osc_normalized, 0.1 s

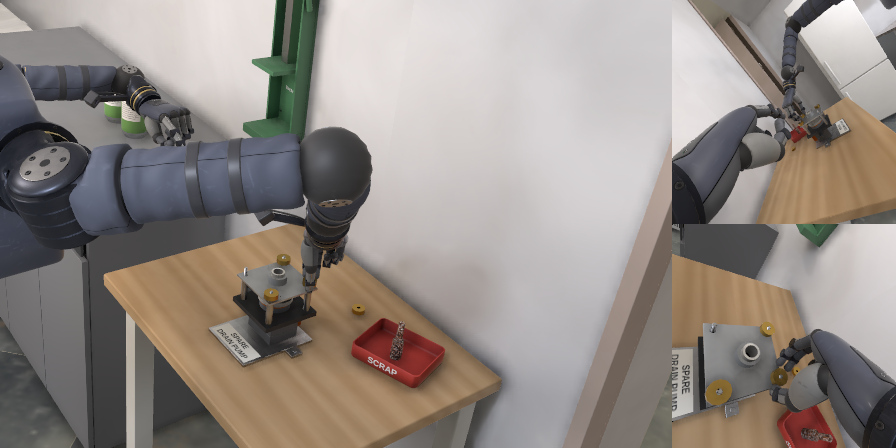R 538 -178 132, 1 0 -100, 67 74 0, 28, tips 15 25 124, 23 68 125, 6 68 125, -10 40 65, -21 39 59. L 501 223 200, 3 -64 -77, -3 77 -64, 0, tips 32 -78 95, 29 -109 121, 6 -40 64, -10 -38 59, -22 -37 55. Camera -303 -1082 958, 61 62 -50, 76 -64 12

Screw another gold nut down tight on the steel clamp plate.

[0.000, 0.000, 0.000, -0.001, -0.002, 0.090, 0.43, 0.000, 0.000, 0.000, 0.000, 0.000, 0.000, 0.000, 0.000, 0.000, 0.000, 0.000, 0.000, 0.000, 0.000, 0.000, 0.000, 0.000, 0.000, 0.000, 0.000, 0.000, 1.00, 0.000, 0.000, 0.000, 0.000, 0.000, 0.000, 0.000, 0.000, 0.000, 0.000, 0.000, 0.000, 0.000, 0.000, 0.000]
